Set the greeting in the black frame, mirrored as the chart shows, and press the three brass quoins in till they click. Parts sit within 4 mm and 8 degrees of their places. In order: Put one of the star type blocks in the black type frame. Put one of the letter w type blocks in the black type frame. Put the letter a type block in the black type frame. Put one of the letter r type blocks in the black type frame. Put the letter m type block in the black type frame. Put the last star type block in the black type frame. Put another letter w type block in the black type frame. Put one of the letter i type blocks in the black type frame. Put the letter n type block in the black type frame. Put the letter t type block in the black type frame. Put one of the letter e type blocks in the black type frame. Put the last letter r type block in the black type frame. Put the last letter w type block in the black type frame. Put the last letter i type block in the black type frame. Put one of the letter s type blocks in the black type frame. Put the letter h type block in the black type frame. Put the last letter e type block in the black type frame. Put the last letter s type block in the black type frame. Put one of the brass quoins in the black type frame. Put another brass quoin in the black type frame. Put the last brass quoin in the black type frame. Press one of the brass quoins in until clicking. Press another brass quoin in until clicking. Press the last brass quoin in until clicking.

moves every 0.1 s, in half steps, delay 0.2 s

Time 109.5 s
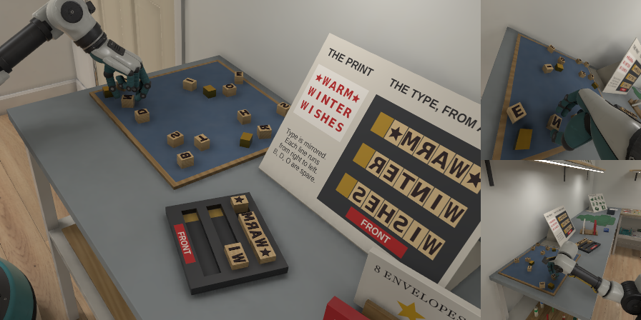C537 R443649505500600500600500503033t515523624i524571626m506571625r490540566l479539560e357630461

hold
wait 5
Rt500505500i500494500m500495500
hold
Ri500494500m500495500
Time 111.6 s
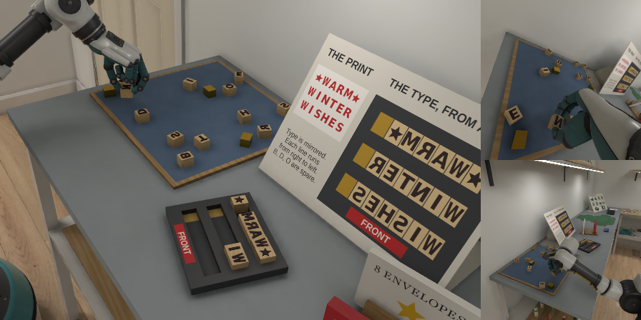C537 R444640503500600500600500504023t515527624i524565625m506565625r490540560l479540554e360629462

R552498405500492500500
R559496390500492500500r499501498l500501498
R558496386500492498500
R558496388500492498500
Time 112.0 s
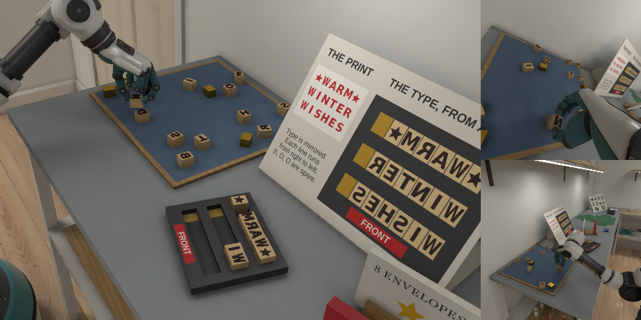C537 R454640485500600500600500509023t515527624i524564625m506565625r490541558l479541552e372631443

R559496390500492496500r500502499l500501499
R561496390500492496500
R560496388502492496500
R558496388502492496500
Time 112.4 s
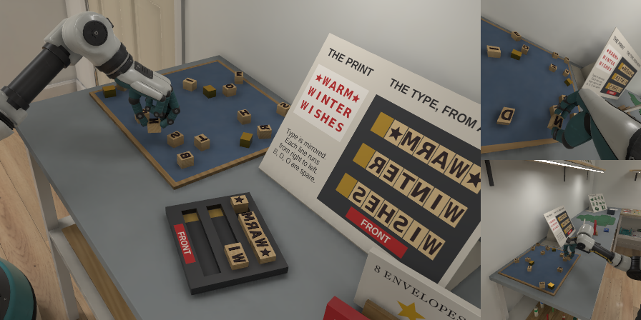C537 R467640461502600500599498515023t515527624i524564625m506565625r490543556l478542551e384623410

R558496388502490496500
R560498386501490494500
R560498388501492494500
R560498388501492494500
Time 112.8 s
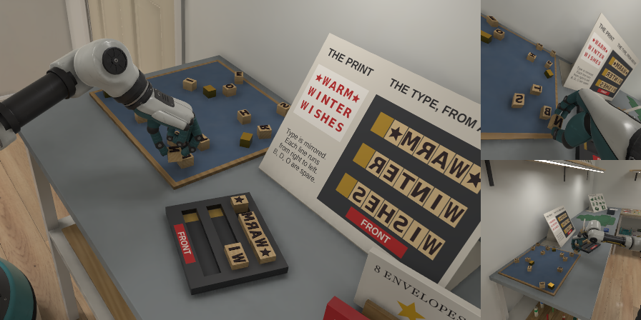C537 R480641438505600501598495521023t515527624i524564625m506565625r490543556l478542550e391600380

R560496388501492494500
R559494392501492492500
R559496394501492492500
R554498403501492492500
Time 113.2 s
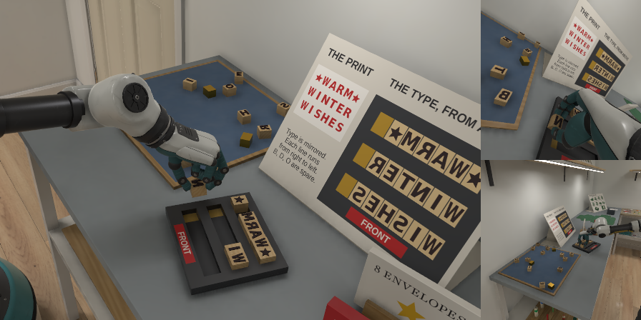C537 R493641415508600502596491527023t515527624i524564625m506565625r490543556l478542550e395575370

R543500418501494494500
R529498437502494496500
R513498465
R503498486500498498500
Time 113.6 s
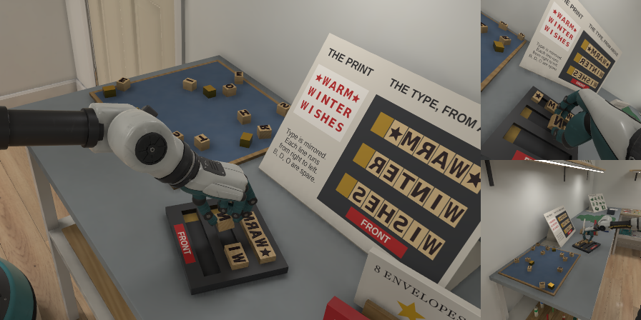C537 R503642397512599505594487531023t515527624i524564625m506565625r490543556l478542550e396580373

hold
hold
hold
hold
hold
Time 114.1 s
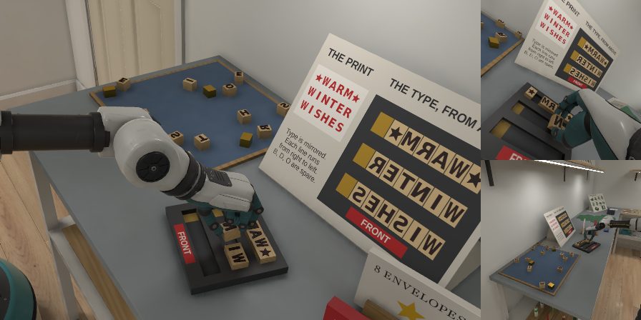C537 R504642395513599505594486532023t515527624i524564625m506565625r490543556l478542550e397581374

R494494501
hold
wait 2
R496506504500504498500
R496518504502508498500
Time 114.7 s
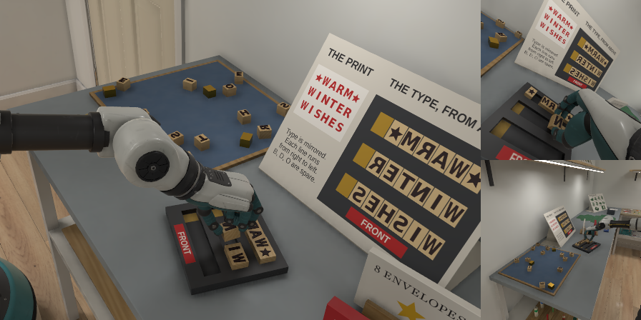C537 R504642395513599505594486532023t515527624i524564625m506565625r490543556l478542550e397581374

R494522505
R494514503
R492506499
R490500497498500502500
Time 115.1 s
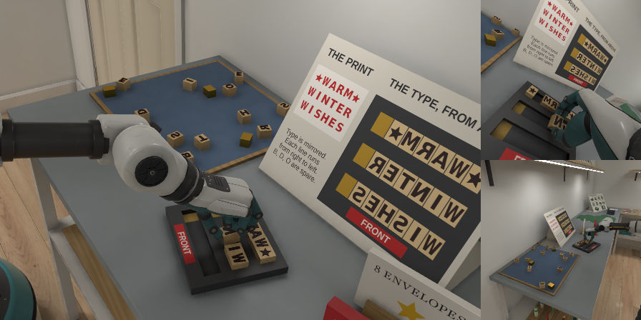C537 R504646396514599505595485529023t515527624i524564625m506565625r490543556l478542550e396586375

R494498497495502510500
R502500498492502519500
R504504502492500523500
R502506500t503514496i498491497m500493498
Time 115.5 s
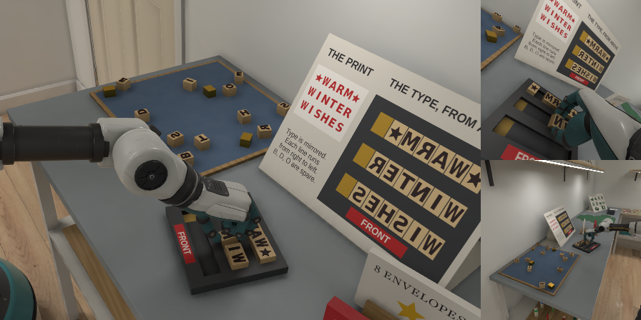C537 R504647395509600503595490528023t515528624i524565626m506566625r490543556l478542550e398589379

R500504496499498506500
hold
hold
Rt502513497i499492498m500495498
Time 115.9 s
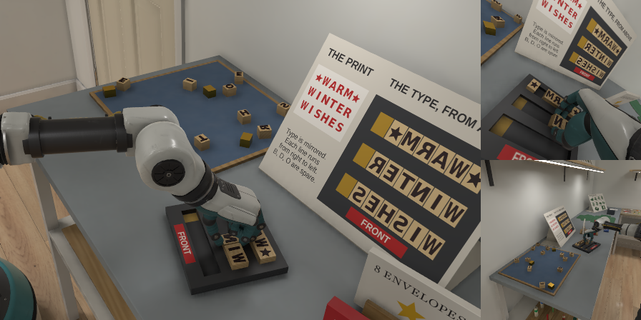C537 R505649394500600501596500529022t516528624i524565625m507565625r490543556l478542550e401592387

Rt501506499i500496499m500497499
Rt500499500i500501500m500501500
Rt500497500i500503500m500503500
Rt500496500i500504500m500505500
